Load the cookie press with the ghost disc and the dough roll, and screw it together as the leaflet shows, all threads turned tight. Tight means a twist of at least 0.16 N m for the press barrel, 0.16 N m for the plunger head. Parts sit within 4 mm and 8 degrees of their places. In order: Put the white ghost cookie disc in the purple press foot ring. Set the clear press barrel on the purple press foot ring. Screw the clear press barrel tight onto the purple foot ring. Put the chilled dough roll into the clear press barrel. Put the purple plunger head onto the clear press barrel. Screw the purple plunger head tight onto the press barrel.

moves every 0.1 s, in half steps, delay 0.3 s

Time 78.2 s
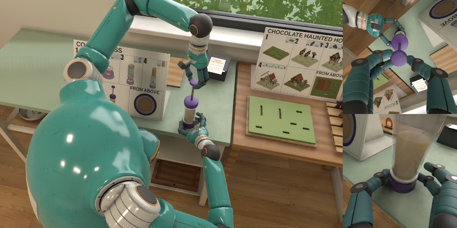C551 R523729430468531590591485538058t500472647i512554646m488540647e544711302 L527673432500600500438500578024t500520645i512479646m488480646e468621478

L498504501500592500500
L500504500502606499500
L500504500502610499500
L498504501502610499500
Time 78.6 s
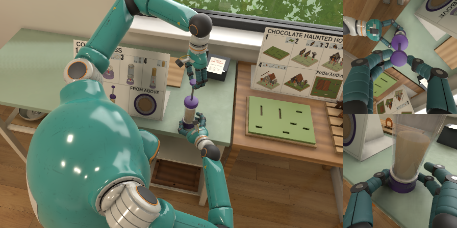C551 R523729430468531590591485538058t500473647i512554646m488540647e544712302 L527673432500600500460500592024t500520645i512479646m488480646e468621479

L498504501502610499500e505514503
L498504501502610499500
L498504501503610501500
L498504501503610501500
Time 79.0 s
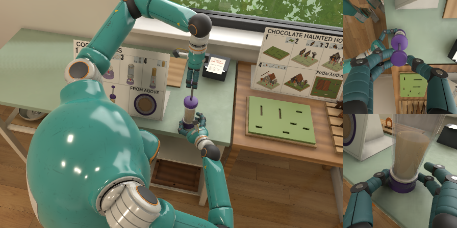C551 R523729430468531590591485538058t500472647i512554646m488540647e544712302 L527673432500600499536500593024t500520645i512479646m488480646e469625480

L500504500502610499500
L501504502502610499500
L501504502502610499500e504510501
L500504500502610499500
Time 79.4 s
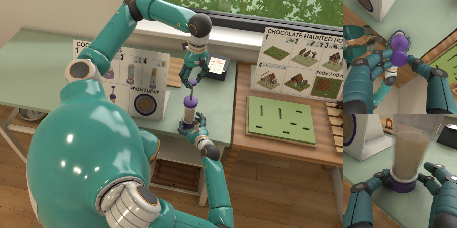C551 R523729430468531590591484538058t500472647i512554646m488540647e544711302 L526673432500600499592501539024t500521645i512479646m488480646e470629480

L498504501502610499500
L500504500500610500500e501506502
L501504502500610500500e496496501
L501504502501608497500
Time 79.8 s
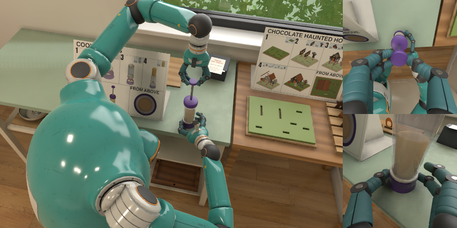C551 R523729430468531590591484538058t500472647i512554646m488540647e544711302 L526673432500600500592500461024t500521645i512479646m488480646e471631480

L500504500501608497500e501508502
L500504500502610499500e498498501
L501504502502610499500
L501504502500610500500e503508501
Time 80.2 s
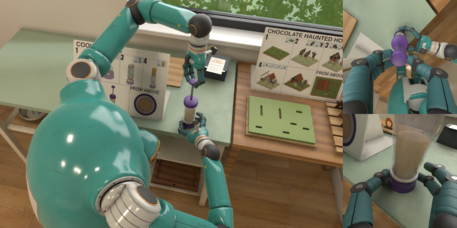C551 R523729430468531590591485538058t500472647i512554646m488540647e544711302 L526674432500600500537500407024t500521645i512479646m488480646e472632481

L500504500500610500500e500500500
L500504500502610499500e497494499
L500504500502610499500
L501504502502610499500
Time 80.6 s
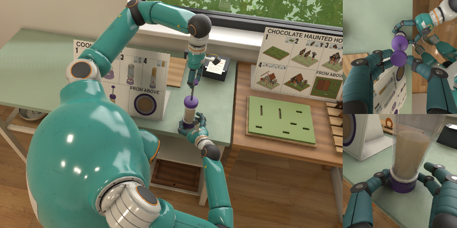C551 R523729430468531590591485538058t500472647i512554646m488540647e544711302 L526674432500600500459500409024t500521645i512479646m488480646e472633481

L501504502500608500500e498496501
L500504500500608500500
L500504500502606499500e500502500
L500502500502588499500
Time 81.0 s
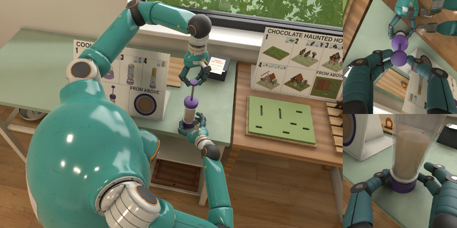C551 R523729430468531590591485538058t500472647i512554646m488540647e544711302 L526674432500600500406500467024t500520645i512479646m488480646e472634481

L500502500500564500500
L500502500500536500500
hold
hold
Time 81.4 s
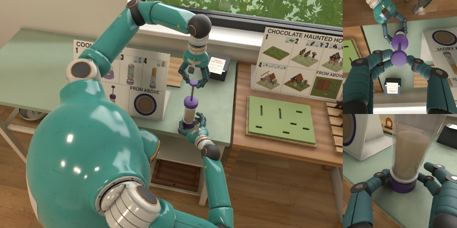C551 R523729430468531590591485538058t500472647i512554646m488540647e544711302 L526674432500600500408500539024t500520645i512479646m488480646e472633481

L500504500t500480492i500518494m500516494
Lt500493498i500506499m500506499
L501502502500498500500t500501500i500499500m500499500
Lt500502500i500498500m500498500
Lt500503500i500497500m500497500
L500504500500494500500t500503500i500496500m500496500
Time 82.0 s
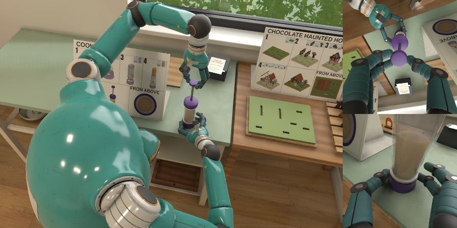C551 R523729430468531590591485538058t500472647i512554646m488540647e544711302 L526674432500600500415500553025t500522645i512478646m488480646e472634481

L500500500500482500500t500503500
L500498500500464500500m500497500
L500496500498436501500t500502500m500498500
L500496500498410501500t500502500m500498500
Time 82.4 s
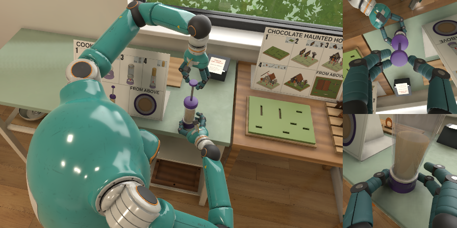C551 R523729430468531590591485538058t500472647i512554646m488540647e544711302 L526674432500600500413500550032t500525645i512475646m488476646e472635481

L500496500500398500500e493478498
L499498498500396500500
L499500498498396501500i500499500
L500498500498394501500
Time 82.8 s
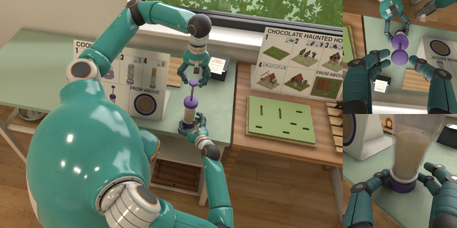C551 R523729430468531590591485538058t500472647i512554646m488540647e544711302 L526674433500600500400500499037t500528645i512473646m488474646e472633481

L500500500498394501500e492480496
L500500500498396501500
L500500500500396500500
L500502500500394500500
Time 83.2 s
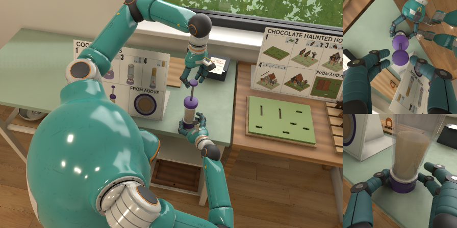C551 R523729430468531590591485538058t500472647i512554646m488540647e544711302 L526673432500600500429500429038t500528645i512473647m488473646e470629480

L500500500498394501500e492482496
L499500498498396501500
L500500500500396500500
L500502500500396500500
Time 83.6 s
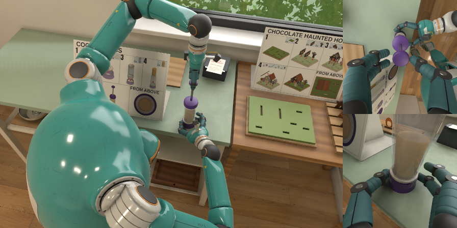C551 R523729430468531590591485538058t500472647i512554646m488540647e544711302 L526673432500600500499500400038t500528645i512472647m488473646e469626480

L500500500498394501500e492482496
L500498500498394501500
L500500500500394500500
L499500498500396500500
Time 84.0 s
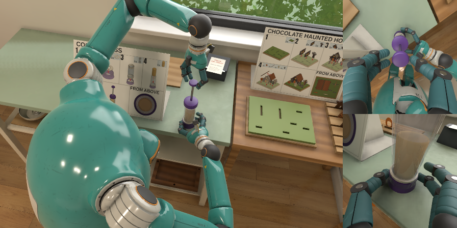C551 R523729430468531590591485538058t500472647i512554646m488540647e544711302 L526674432500600500569500428038t500528645i512472647m488473646e468622479

L499500498498396501500e493478492
L500500500498396501500
L500500500500396500500
L500500500498394501500
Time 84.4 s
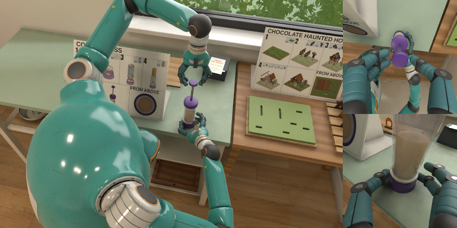C551 R523729430468531590591485538058t500472647i512554646m488540647e544711302 L526673432500600500600500498038t500528645i512472647m488473646e467619478

L500500500498394501500
L500500500498396501500e493480492
L499500498501396502500
L499498498501394502500
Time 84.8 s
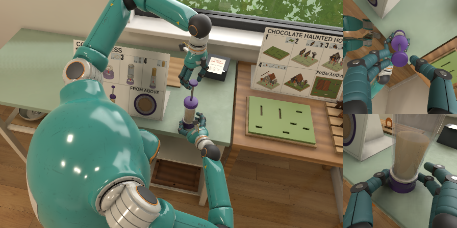C551 R523729430468531590591485538058t500472647i512554646m488540647e544711302 L526673432500600500572500569038t500528645i512472647m488473646e465615476

L500500500498394501500
L500500500498398501500
L500500500500416500500e496480489
L500500500500438500500
